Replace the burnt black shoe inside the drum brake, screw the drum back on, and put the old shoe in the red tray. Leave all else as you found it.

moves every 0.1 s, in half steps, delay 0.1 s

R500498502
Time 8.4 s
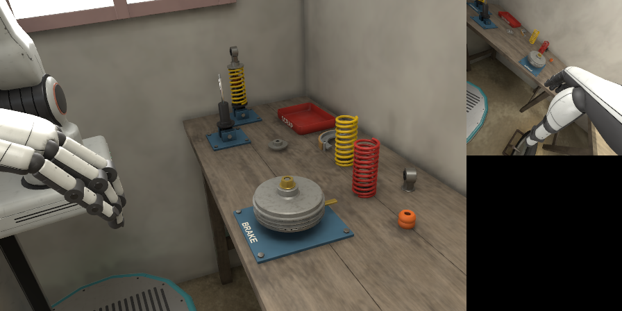C528 R431567344500600500593500538136t521485675i530648677m506649678r482650673l460647646e384473423

Ri499500500m500497500
Ri497500500m500473498r500485502l500497502
Ri494500500m501438479r501441491l502469509
Ri493500499m502425446r502417458l509424494
Rm503448440r503433425l510416454
Rm502480460r502472437l506449436
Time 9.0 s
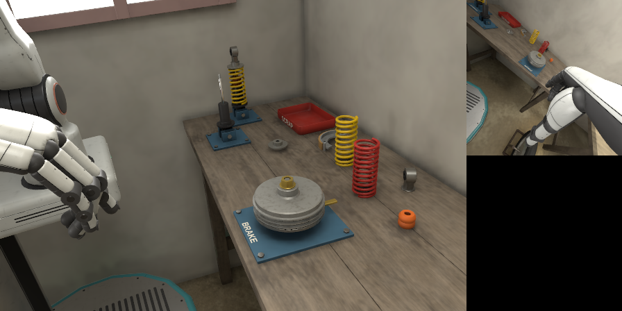C528 R431567344500600500593500538109t521484675i524647677m507582651r483585658l464605654e384473423

Rr501496469l501488453
Rm500499491r501500493l500502480
Rr500500497l501500495
Rr500500498l501500497 B504496500
Rl501501498 B513487500
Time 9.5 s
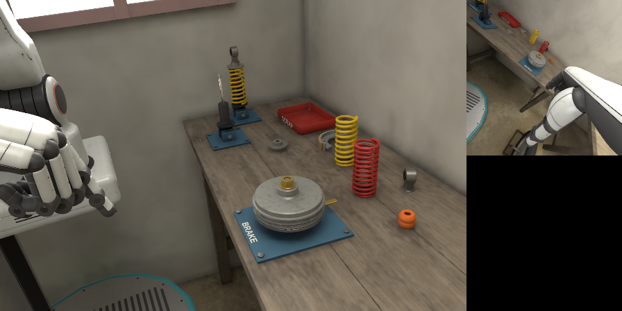C528 R431567344500600500593500538097t521484675i522643678m509562607r486557595l469555587e384473423

B524476500
B531469500
Rl500500499 B530470500
B523476500
B511488500
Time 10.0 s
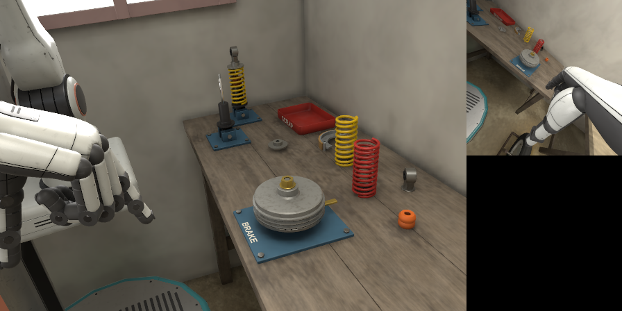C528 R447567337500600500593500538097t521484675i522643678m509562606r486557594l470555585e400473417

hold
hold
hold
hold
hold
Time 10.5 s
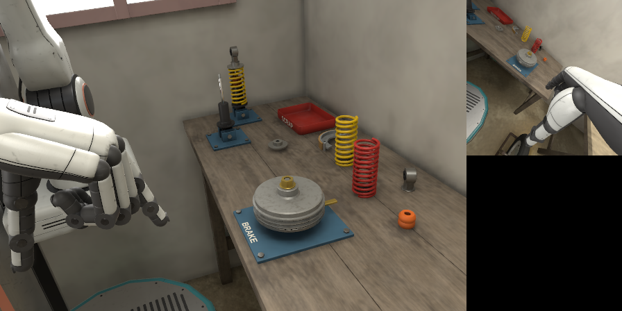C528 R450567335500600500593500538097t521484675i522643678m509562606r486557594l470555585e403473415

hold
hold
R500502502
R500514502e500514500
R500530502e500532500
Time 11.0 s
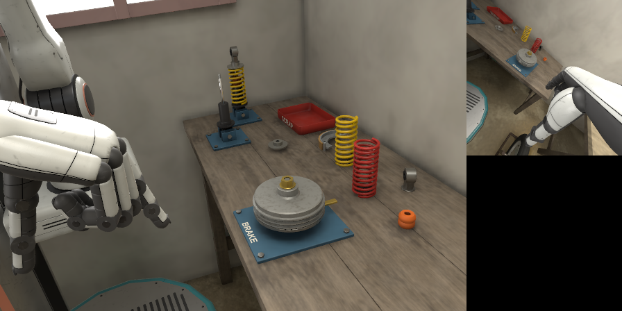C528 R451568335500600500593500538097t521484675i522643678m509562606r486557594l470555585e404473415

R500542502e500542500
R500546502e500542498
R500544502e500542498
R502534502e500540502
R502516502e500528504
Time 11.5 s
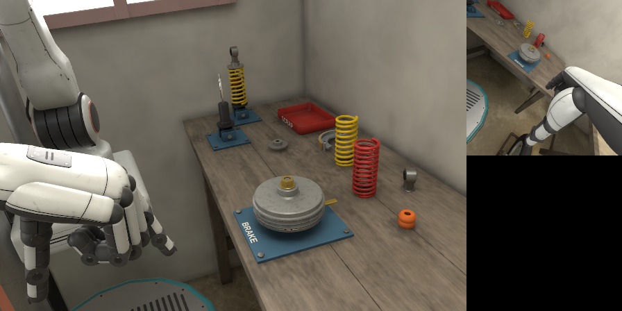C528 R451580335500600500593500538097t521484675i522643678m509562606r486557594l470555585e404483414

hold
hold
hold
hold
R504500508500508500500t500501500i500501500
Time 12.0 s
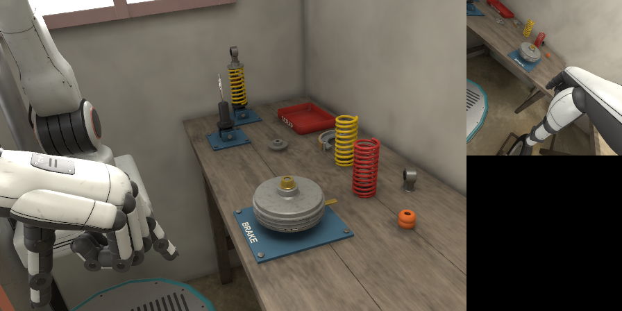C528 R451581335500600500593500538097t521484675i522643678m509562606r486557594l470555585e404487415

R512500516500520500500t500506501i500495500
R522500526500534500500t500511501i500490500
R528500532500548500500t500515501i500488500
R536498542498560498500t500513501i500489500
R540498546496566498500t500512500i500488500
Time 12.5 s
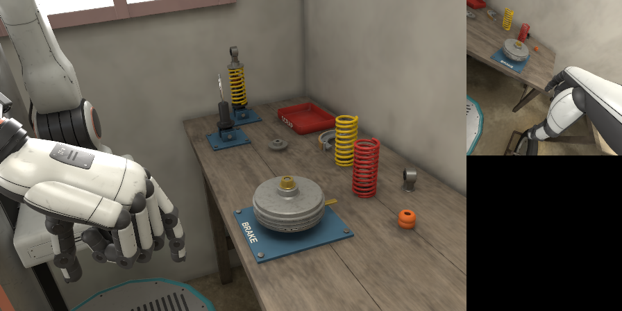C528 R456581340500600501600500508076t522499677i522631678m509562606r486557594l470555585e402484425

R536500544498562498500t500512500i500489500
R534500538498556498500t500510500i500489500
R530500534498550500500t500510500i500489500
R526498530498542500500t500510500i500488500
R524500526496538500500t500510500i500488500
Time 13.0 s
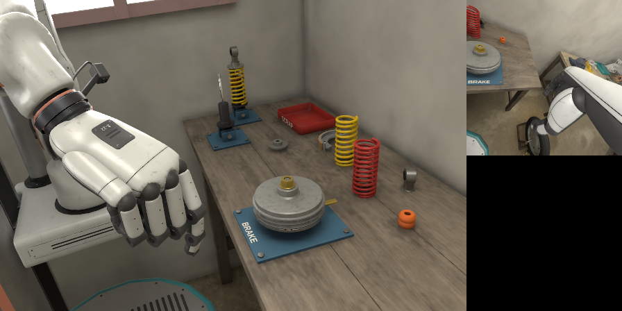C528 R465581351500600501590500455050t522516677i522612678m509562606r486557594l470555585e396484448

R522500524496536500500t500510500i500488500
R520500524498534498500t500510500i500489500
R520498522498532498500t499510500i499494500
R520498520500530500500t499510500i499496500
R520500520500528500500t500506499i500491498m500500499r500500499l501500499
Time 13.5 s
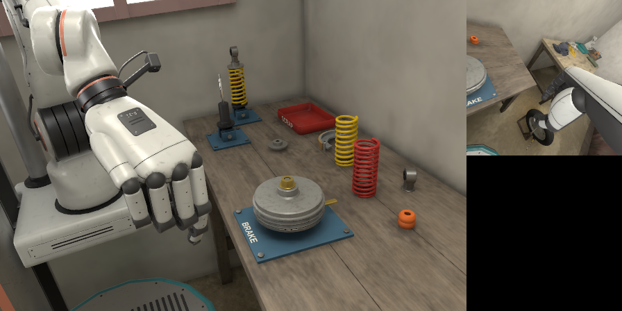C528 R471581357501600499570499429026t521532677i522597678m509561606r486557594l470555585e388485457

R518500520500528500500t501501500i500498500m500501500r500501500l501500500
R518500520500530500500t500502499i500498499
R520500520500532500500t500502500i499503500m500500501r500500501
R522500520498532500500
R520500520498532500500
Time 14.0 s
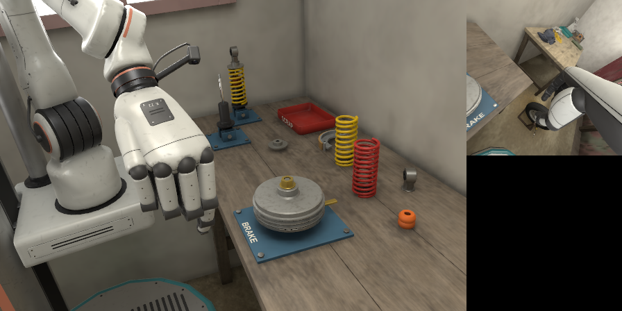C528 R476582362501600499547499412019t521538676i522594678m509562606r486557594l470555585e382486455

R522500522500536500500
R528502530500548502500i501501500
R536500534500556502500m499500500
R540502540500564500500
R542502542500568502500
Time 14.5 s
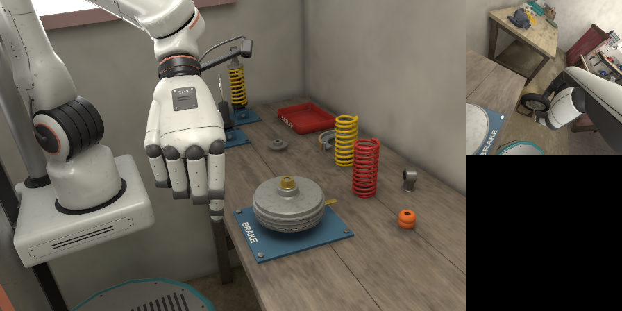C528 R484581370501600498505498400019t521538676i523595678m508562606r486557594l470555585e386484446

R544504544500570502500
R544504546502570502500
R542504546502570502500
R542504544504570502500
R542506544504570502500
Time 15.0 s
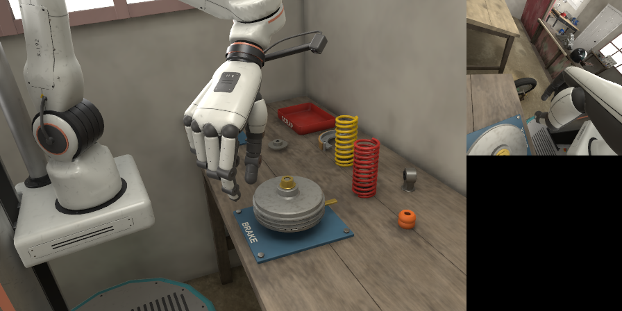C528 R495582382499600496442496419019t521538676i523595678m508562606r486557594l470555585e413484437

R542506544504570502500
R544504546504570502500
R542504544504570500500
R540504544504570500500
R540504542504568500500
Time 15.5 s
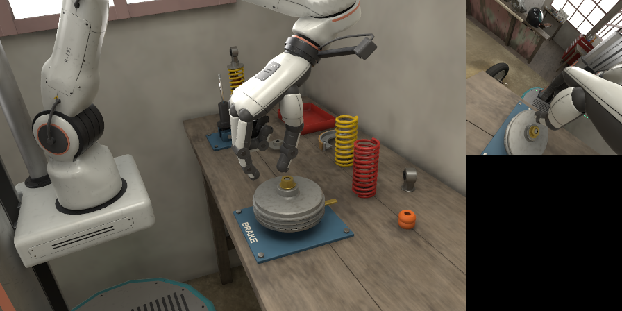C528 R507582394497600497404496472019t521538676i523595678m508562606r486557594l470555585e439493431

R538502540504564500500
R532502534504556498500
R524502526504542498500
R514500516504528498500
R506498508504514498500
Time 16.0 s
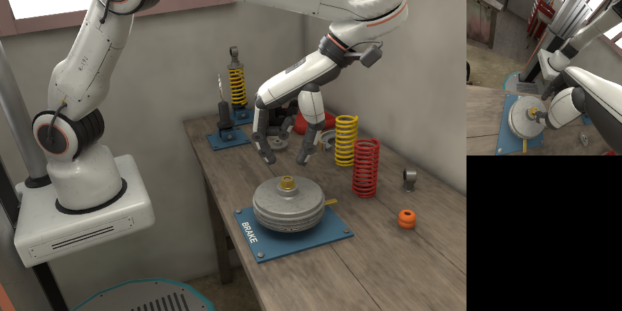C528 R515583403495600499402495522019t521538676i523595678m508562606r486557594l470555585e453503426

hold
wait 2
Rm499500499
hold
hold
Rm499500500
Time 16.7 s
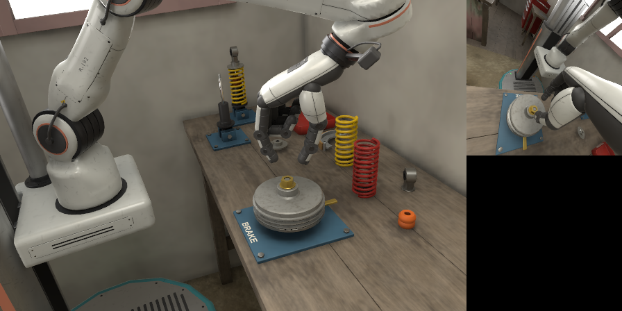C528 R516583404496600501403496525019t521538676i523595678m507562605r486557594l470555585e454503425

Ri500500501
R496498502i501500500m499500500
hold
Ri501500500
hold
Rm499500500
hold
R496508500500502500500
R496522500500504500500
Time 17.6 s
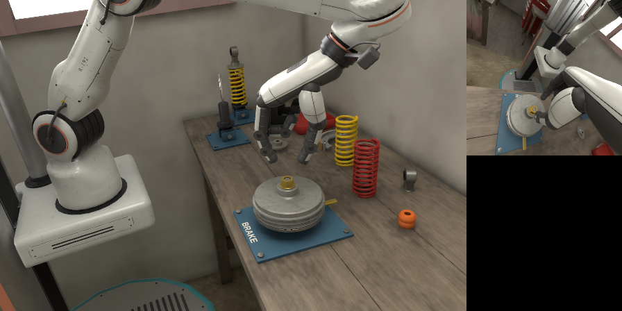C528 R516583404496600501403496525019t521538676i525595678m506562605r486557594l470555585e454503426

R496540500
R496548500500502498500m499500500
R496542502
R498528500i501500500m499500500
R498514500m499500500
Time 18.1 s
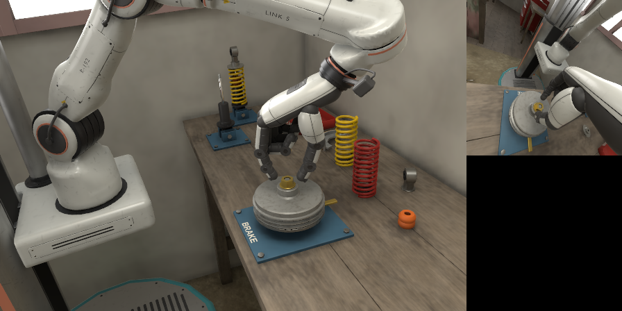C528 R515593404496600501404496528019t521538676i525595678m505562605r486557594l470555585e455505425

hold
Ri500501500m499500500
Rm499500500
Rt500502500
Rt500504500i500498500m499500500
Rt500504500
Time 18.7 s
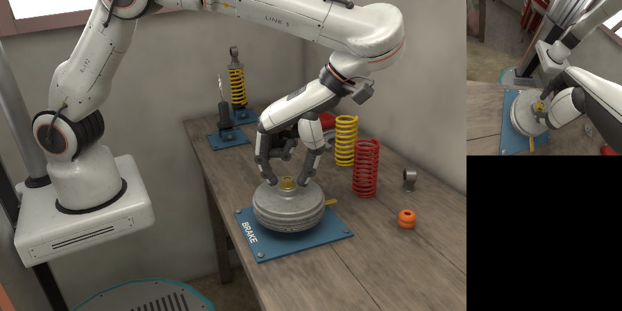C528 R515595404496600501404496528019t521539676i527595678m504562606r486557594l470555585e455505425

Rt500504500m498500500
Rt500504500i501498500
hold
Rt499503500m499500500
Rt500503500m499500500
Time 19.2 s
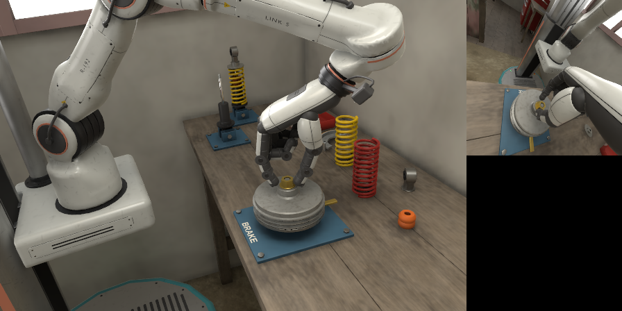C528 R515595404496600501404496527011t522545676i529592678m503562605r486557594l470555585e455505425

Rt500503500i500499500m498500500
Rt500499500
Rt500501499i500502499r500500499
Rt500506498i500498498m499500498r500500498l500500498
Rt501512497i501492497m499499495r500500496l500500496
Rt501516496i501488497r500500496l501500496
Ri501491498m500499495r500500496l501501496
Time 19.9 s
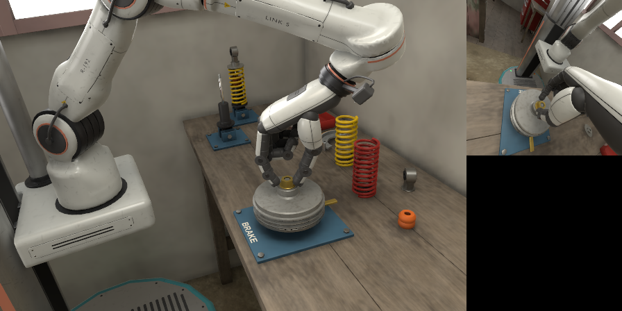C528 R516595404497600501404496527006t521548676i531588676m501561603r486557592l470555583e455505425

Ri498493498m502499495r500500496l501501496
Ri497493498m503499495r500501496
R496498502500490500500t502513496i496493498m503500495r500501496l500501497
R496498502500476500500i497493498m503500495r500501496l500501497
R496498504500458500500t503513496i497492498m502501496r500501496l500501497
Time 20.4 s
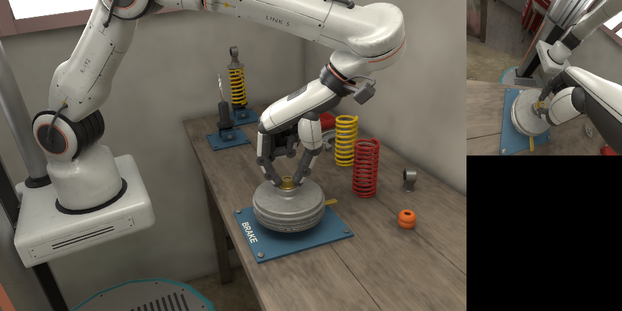C528 R516595403497600501403496525003t520549676i529587677m504560595r486558585l470557577e455505425

R496498504500442500500m502501497r500501496l500501497
R496498504500424500500t501513496i498491497m501502498r500501497l500501498
R496498504498406500500m501502498r500502498l500501499
R494498504498398500500t499513496m501502499
R494498504498394500500m501502499r499502499
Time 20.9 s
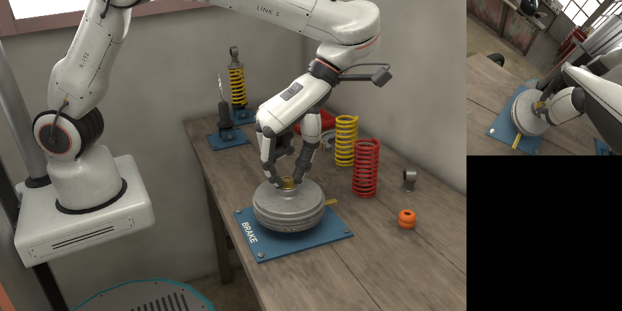C528 R516595404497600499406497465005t522549676i525588677m507562590r486559580l469559573e450499433

R494498502498396500500i501491497m500501499
R494498502498396500500t498513496i500491498m501501500
R494498502498396500500
R494498500498396500500
R492498500500398498500
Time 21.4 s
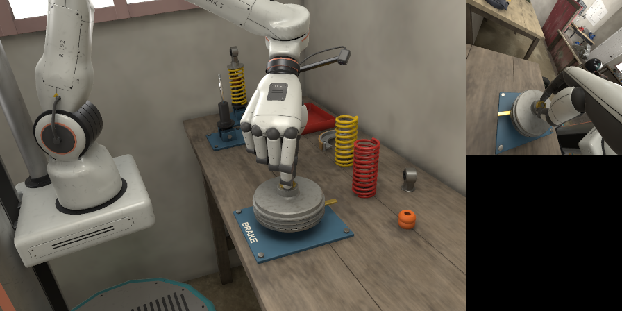C528 R516595404499600497477496403006t522549676i524588677m509564589r485561579l469559572e426487440

R492498500500404498500t497514496
R494498498500414498500
R494500498500422498500
R494500498500428498500
R494500496500444498500
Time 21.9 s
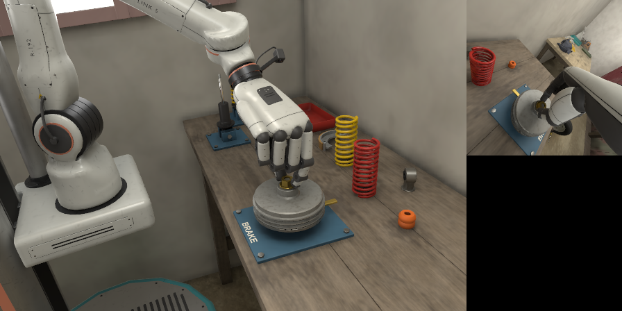C528 R516595404501600497559497419006t520549676i524588677m509564589r485561579l469559572e401483440

R496500496500464498500t498512496i501490497
R498498496500474498500
R498498496500476498500
R498500496502474498500
R498498496502474498500
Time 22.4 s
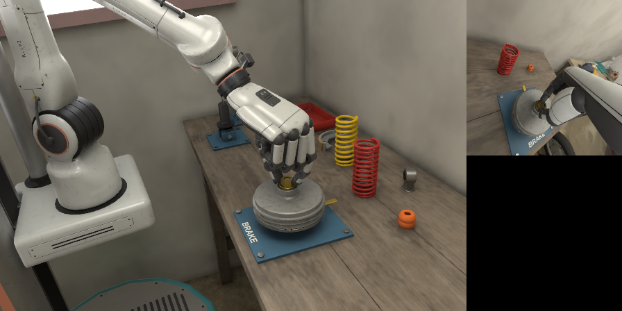C528 R515595404503600498584496446005t518549676i524588677m509564589r485561579l469559572e394483441

R498498496500476500500
R498500496500476500500t499514496i501488497
R500500496500474498500
R500498496500474498500
R498498496500476500500
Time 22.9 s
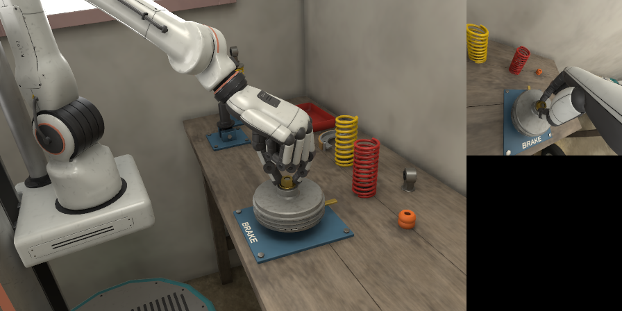C528 R515595404504600499595496468005t518549676i524587677m509564589r485561579l469559572e394483442

R500500496500476500500
R500500496500474500500
R500498496500474498500
R500498496500474498500
R502500496500476500500
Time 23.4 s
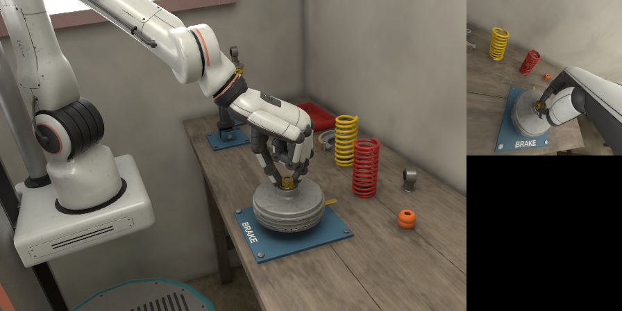C528 R515595404504600499599496491005t517550676i524587677m509564589r485561579l469559572e397483441

R502500496502472500500
R502498496502458500500
R502498496500448500500
R502498496500444498500
R502498496502432498500
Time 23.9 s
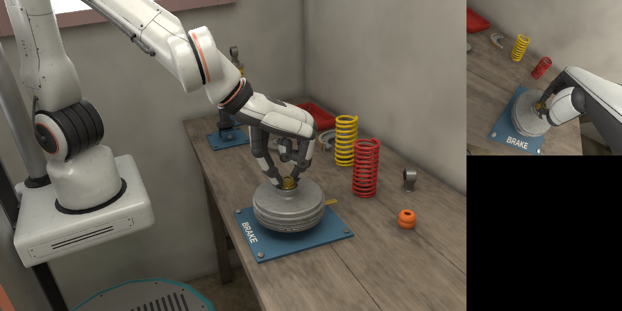C528 R515595404504600500597496525005t516549676i524586677m509564589r485561579l469559572e404483437

R504498496502418500500
R504498496502408502500
R506498498502400502500
R506498498502398502500
R506498500502398502500
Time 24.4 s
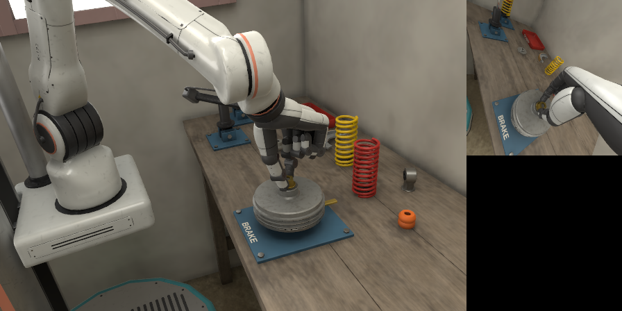C528 R515595404503600502550497586005t517549676i524586677m509564589r485561579l469559572e423488423

R506498500502418502500
R506498502502458504500
R504498504502488504500
hold
hold
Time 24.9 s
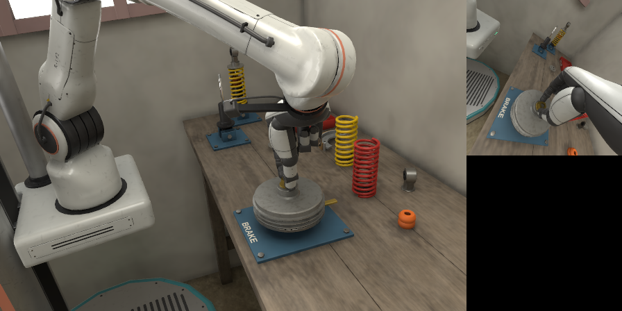C528 R515595403500600504495496600005t517549676i524586677m509564589r485561579l469559572e438496417

hold
R498498502
hold
R500498502
hold
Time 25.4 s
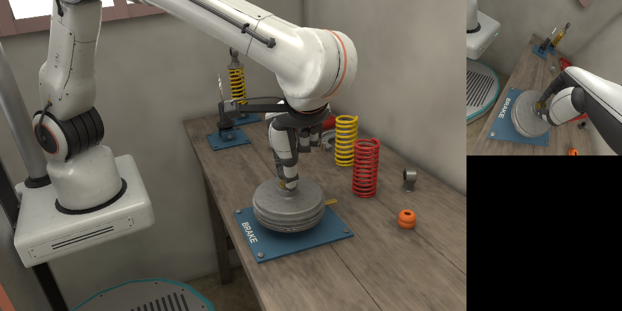C528 R515595403500600504495496600005t516549676i524586677m509564589r485561579l469559572e438496417

R498498502
hold
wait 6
R502498504t501513496i500491497r501500500
R504498504t501505499i500496499l499500500
R504498504500502498500t500499500i500501500
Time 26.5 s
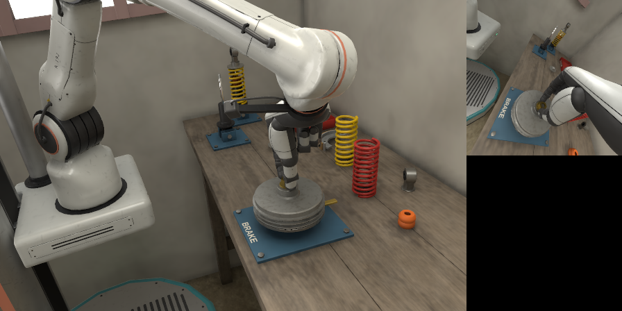C528 R515595403499600504495496600005t516549676i524586677m509564589r486561579l469559572e439496417

Ri500501500
Rt499499500i500502500r499500500l501500500
R500500502500508500500t499499499i500503500
R498500502500546500500t500496499i500505500m500500501l501500501
R496498502500584500500t503490500i499506501m500501505r500498506l501498505
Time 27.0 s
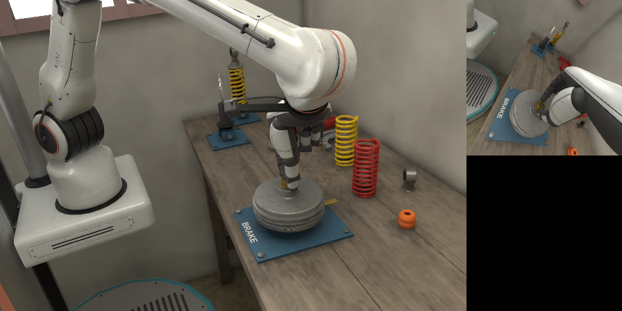C528 R515595404500600504498496600010t516546676i523589677m509564589r486561579l468559572e438495417

R494496500498602498500t505490501m500499508r500498505l501499505
R494496500498606498500t504495501i498502501m500500508r500498509l501499504
R494496502498602496500t503500500i499500500m500496507l502497505
R496496502498594496500t501502500m500498506r500499507l502497505
R496496502498580496500m500499505r500500503l501499505
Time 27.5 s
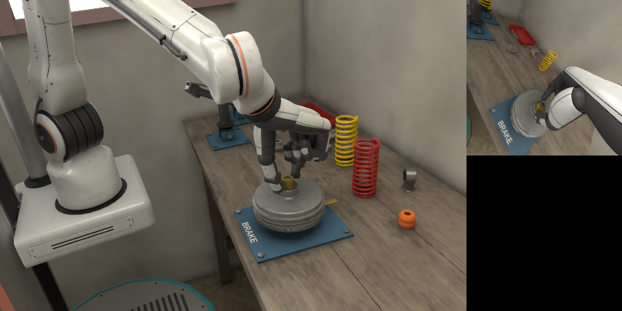C528 R515595404502600503577497564021t520536677i522595678m509563599r486558589l469556579e416485428

R498498500498564496500r500500503
R498498500496554498500m500501503
R498498502496550500500i499500500l500500501
R498498502498544498500
R498498500498534498500
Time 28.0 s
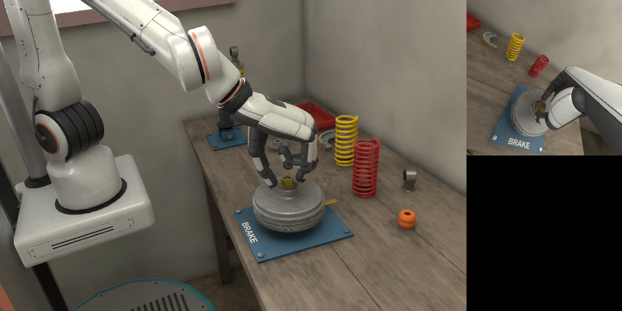C528 R515595404503600501600497508020t521538677i522595678m509562605r486557594l470555584e401483439

R500498500498528500500
R500498502498524500500
R500500502498524500500
R500500500498524500500
R500498500498524500500
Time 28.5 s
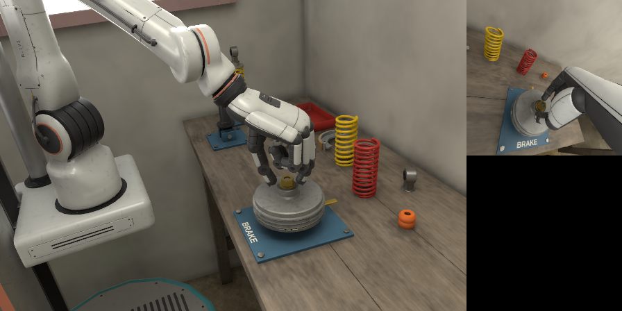C528 R515595404504600500598496480020t521538677i521595678m509562605r486557594l470555585e395483441

R498498502498524500500
R500500502500524500500
R500500500500526500500
R500500500500528500500
R500498500498528500500
